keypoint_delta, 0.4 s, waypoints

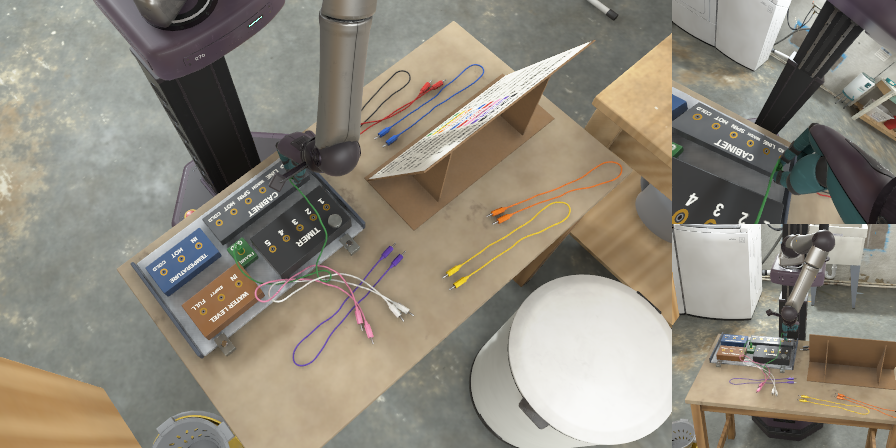R -140 1064 552, -10 99 -8, -58 1 81, 0, tips 13 36 126, 16 57 127, 7 45 65, -10 42 58, -22 41 52. Base. Camera 1149, -5 92 38, 100 5 0

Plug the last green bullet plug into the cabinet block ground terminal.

R524513556442477448440477447t501512497i502488496m500500500r500500501l501500501 B500500500
